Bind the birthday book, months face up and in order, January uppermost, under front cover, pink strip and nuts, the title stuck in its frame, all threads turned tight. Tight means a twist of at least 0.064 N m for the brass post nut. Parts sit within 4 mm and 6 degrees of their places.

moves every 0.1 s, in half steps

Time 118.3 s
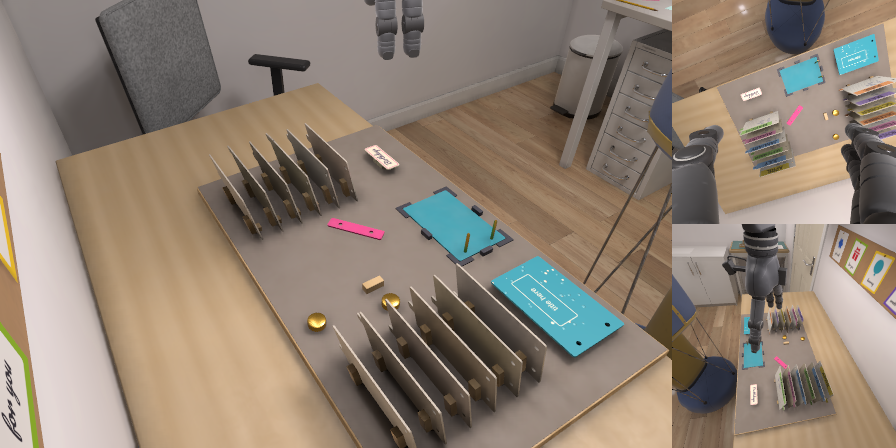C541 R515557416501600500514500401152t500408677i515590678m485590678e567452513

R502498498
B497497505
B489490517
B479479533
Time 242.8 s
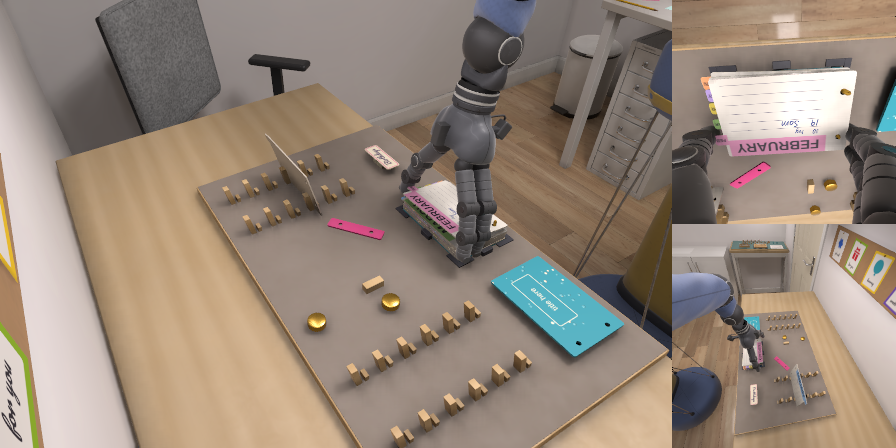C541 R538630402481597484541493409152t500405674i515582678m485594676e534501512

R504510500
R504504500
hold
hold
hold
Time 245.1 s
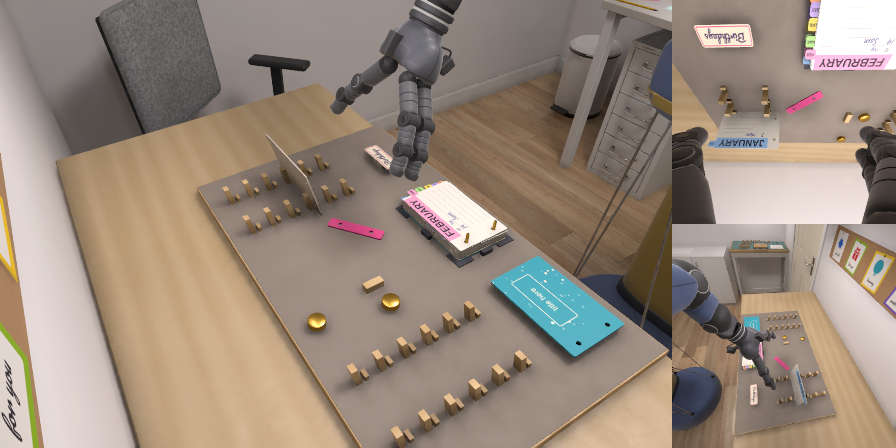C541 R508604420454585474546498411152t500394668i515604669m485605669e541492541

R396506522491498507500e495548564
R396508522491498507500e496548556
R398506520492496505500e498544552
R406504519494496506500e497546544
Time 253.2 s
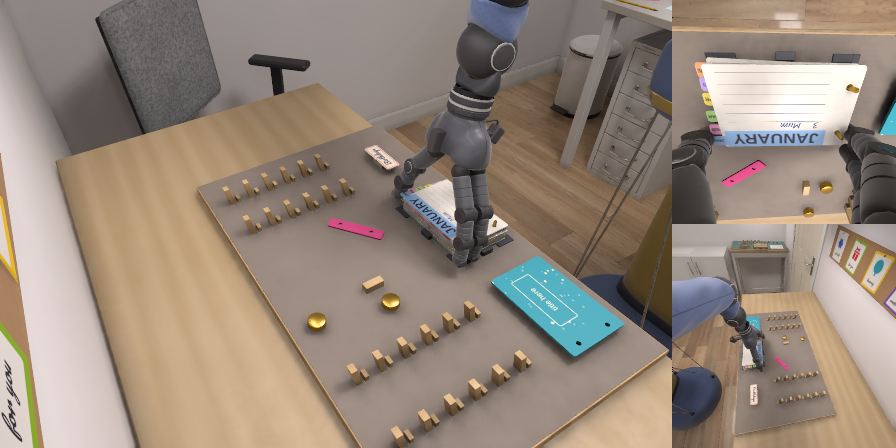C541 R536631400481597483547493412152t500404673i515581679m485587679e532506513

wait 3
Rt500503501i500496501
Rt500501500i500500501
R504496498t500498500i500501500m500502500
Rt500497500i500502500m500503499
Rt500496499i500503500m500505498
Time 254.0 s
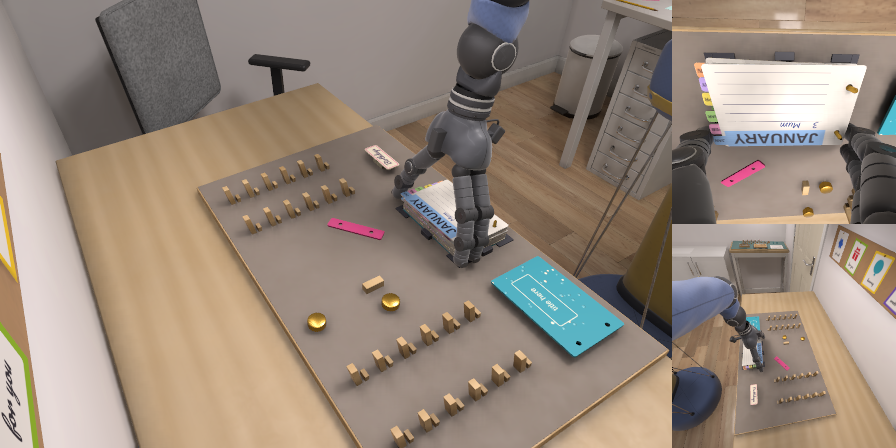C541 R536631400481597482547493412152t500401673i515583679m485589678e532506513

R502494500t500495497i500511497m500508496
R502482500t500499499i500511496m500506497
R504466498t500502500e508480501
R515442487502500498500t500503502i500504498
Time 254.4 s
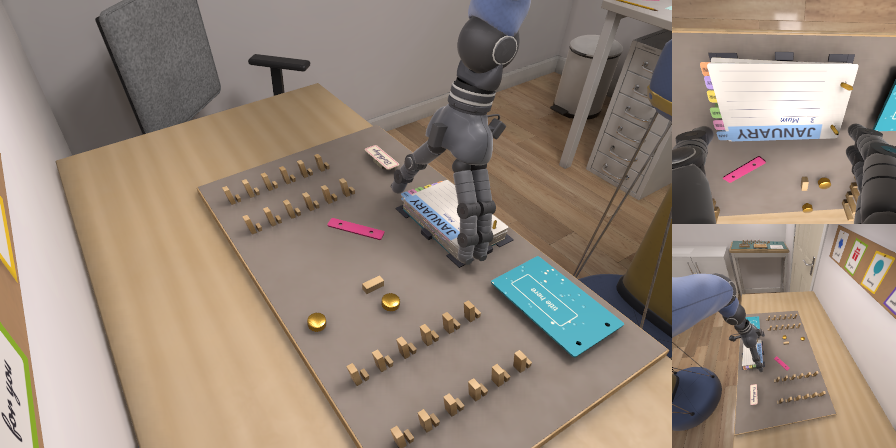C541 R536628400481597482547493412152t500399671i515594676m485596675e533504514

R528428472504498496500t500503502i500502499
R552448448507496492500
R572478429511496491500e511482405
R580498420513496489500e513490385
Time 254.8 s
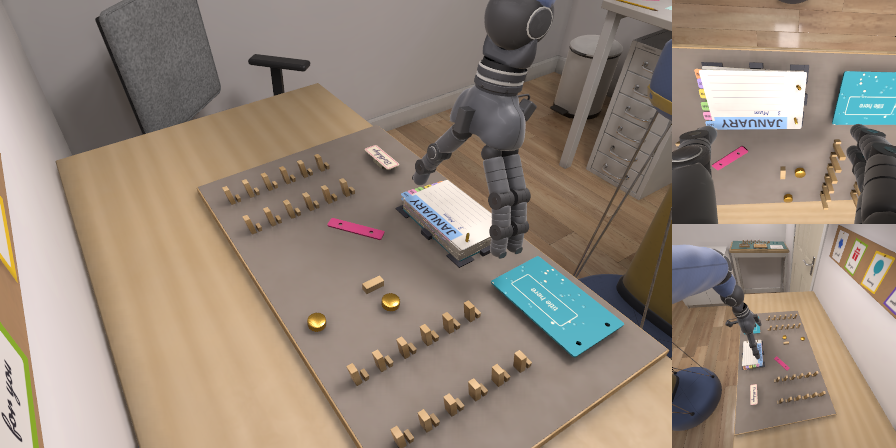C541 R546618391486598486549495413152t500402673i515596675m485596675e536497502

R581500416511496489500e517496387
R582500420509496489500e518504393
R582502422509496489500e520510393
R582504422511498489500e524510392
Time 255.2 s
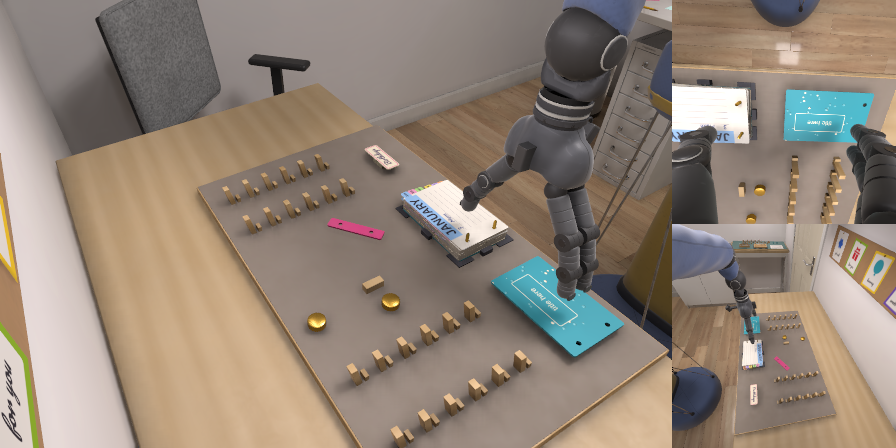C541 R562619375494600494551498414152t500402673i515596675m485596675e540496478

R576510426511498489500e526516398
R554522446507498492500e516524427
R530532470502498496500e503530458
R513526491e495524484
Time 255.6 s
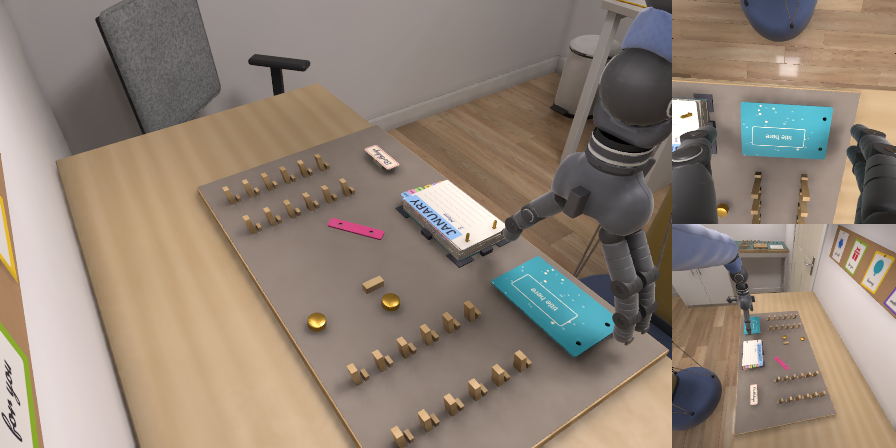C541 R574623363500600500552500414152t500402673i515596675m485596675e544499462

Re496514496
hold
R504498498
hold
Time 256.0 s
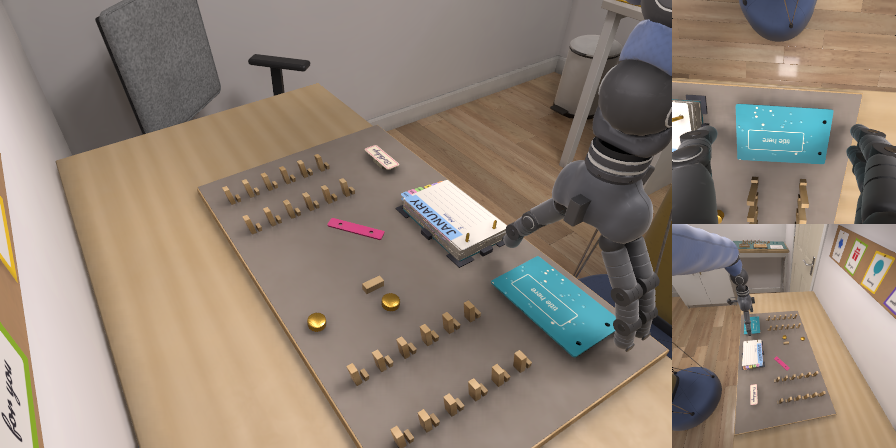C541 R574625363500600499552499415152t500402673i515596675m485596675e544501461

hold
hold
hold
hold
R500514500500500498500t500506503i500495503m500496503
